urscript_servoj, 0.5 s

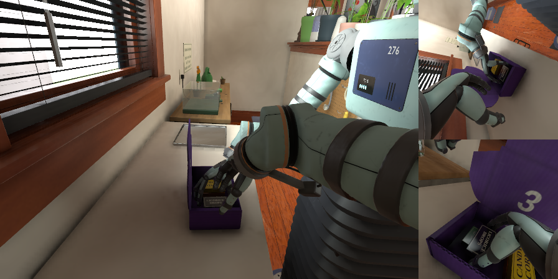R joints 31 13 -46 99 32 -77 81, 443 52 34, -6 37 -93, 99 14 -1, 74, tips 12 -4 105, 18 83 105, 3 83 105. L joints 44 76 -52 127 79 -46 -16, 428 187 156, 42 5 -91, -11 99 0, 54, tips 12 -6 104, 18 -73 105, 3 -72 105. Torso joints 258. Base. Camera 433 537 424, 6 -92 -40, -100 -8 2
servoj([0.5341, 0.2311, -0.8010, 1.7270, 0.5559, -1.3423, 1.4138]) # right
rq_move(21) # right
set_thumb([0.012, -0.004, 0.105]) # right
set_index([0.018, 0.083, 0.105]) # right
set_middle([0.003, 0.083, 0.105]) # right
servoj([0.7734, 1.3227, -0.9078, 2.2238, 1.3786, -0.8053, -0.2844]) # left
rq_move(85) # left
set_thumb([0.012, -0.006, 0.104]) # left
set_index([0.018, -0.073, 0.105]) # left
set_middle([0.003, -0.072, 0.105]) # left
set_torso([0.258])
set_base([0.000, 0.000, 0.0000])

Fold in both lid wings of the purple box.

servoj([0.5995, 0.2482, -0.7333, 1.8953, 0.7133, -1.5768, 1.4354]) # right
rq_move(59) # right
set_thumb([0.012, 0.004, 0.105]) # right
set_index([0.018, 0.074, 0.105]) # right
set_middle([0.003, 0.074, 0.105]) # right
servoj([0.7744, 1.3222, -0.9078, 2.2242, 1.3783, -0.8067, -0.2826]) # left
rq_move(83) # left
set_thumb([0.012, -0.005, 0.104]) # left
set_middle([0.004, -0.073, 0.105]) # left
